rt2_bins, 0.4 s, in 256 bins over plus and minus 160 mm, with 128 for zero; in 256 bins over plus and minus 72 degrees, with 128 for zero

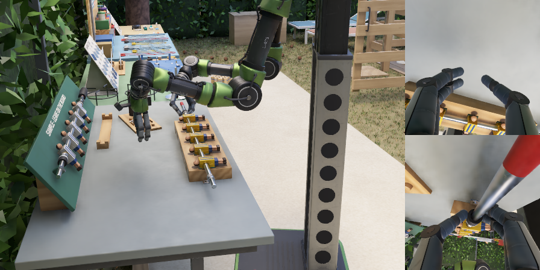R 462 -110 874, -20 61 -77, -84 -51 -18, 18, tips 0 -17 145, 12 16 146, -12 21 147. L 543 301 925, 0 1 -100, 50 -87 -1, 31, tips 0 25 145, 12 -24 147, -12 -23 147. Base. Camera 121 1870 1514, 12 -93 -35, -99 -12 -3

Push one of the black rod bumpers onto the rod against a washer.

0 128 129 128 128 128 128 228 128 128 128 128 128 128 128 128 128 128 128 128 128 128 128 193 128 128 128 128 128 128 128 128 128 128 128 128
